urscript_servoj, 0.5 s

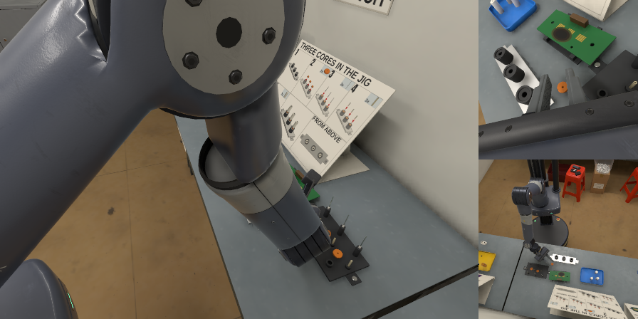R joints 9 61 89 -86 -45 -137, 615 68 49, 51 63 -59, 74 -66 -7, 24. Torso joints 530. Base. Camera 288 -196 516, 46 62 -64, 82 -57 3
servoj([0.1634, 1.0675, 1.5513, -1.4961, -0.7830, -2.3973])
rq_move(199)
set_torso([0.530])
set_base([0.000, 0.000, 0.0000])

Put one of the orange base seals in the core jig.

servoj([0.1326, 1.1411, 1.5782, -1.2598, -0.7646, -2.6361])
